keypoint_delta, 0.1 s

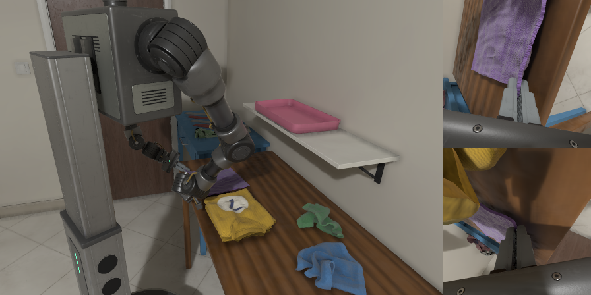R -83 673 1106, 29 62 73, -71 64 -27, 3. L -173 673 1330, 83 55 5, -53 82 -21, 3. Base. Camera 699, 0 38 93, 100 -1 0

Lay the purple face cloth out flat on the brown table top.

R500500500512489505488511495 L500499500491514497509486504 B500500500
